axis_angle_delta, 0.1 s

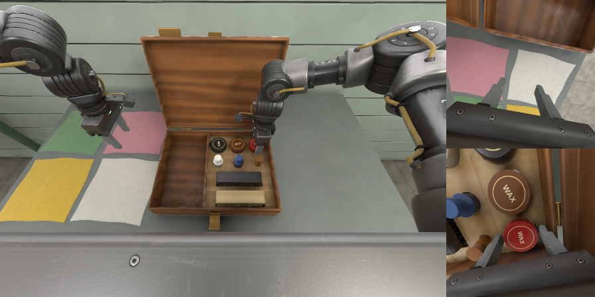R 500 -134 76, 0 0 -100, 100 -1 0, 71. L 442 324 204, 0 0 -100, -100 4 0, 58. Base. Head 0 57. Camera 120 0 633, 54 0 -84, 0 -100 0

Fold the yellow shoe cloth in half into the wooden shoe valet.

right position: 0.0 0.0 1.4
left position: 0.1 -0.2 0.1; rotation: 0.00 0.00 -1.00 8.0
base: 0.0 0.0 0.0
